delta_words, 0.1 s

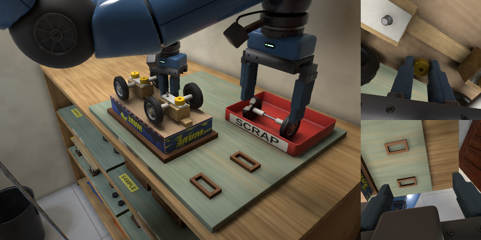R 153 232 434, 0 100 0, 60 0 -80, 94. L -41 349 719, 0 100 1, -84 -1 54, 25. Base. Camera 1248, -2 52 86, 100 3 0

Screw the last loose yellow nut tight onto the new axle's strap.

R right 0 L up 28 tipaway 0 close 6 B500500500
